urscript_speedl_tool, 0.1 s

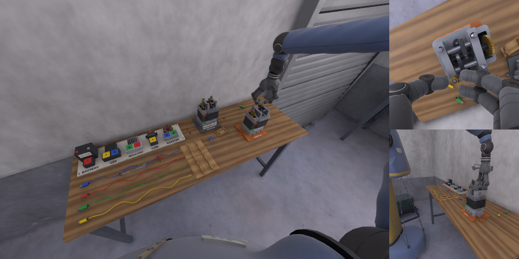R 433 583 757, 0 100 0, -100 0 4, 17, tips 0 -20 159, 15 19 160, -15 19 160. Base. Head -4 47. Camera 796, 0 74 67, 100 0 0

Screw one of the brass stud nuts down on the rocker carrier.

speedl(in_tool([-0.005, 0.000, -0.001, 0.00, 0.00, -1.89]), a=5)
rq_move(226)
set_thumb([0.000, 0.000, 0.000])
set_index([0.000, 0.000, 0.000])
set_middle([0.000, 0.000, 0.000])
set_base([0.000, 0.000, 0.00])
set_head([0.00, 0.00])
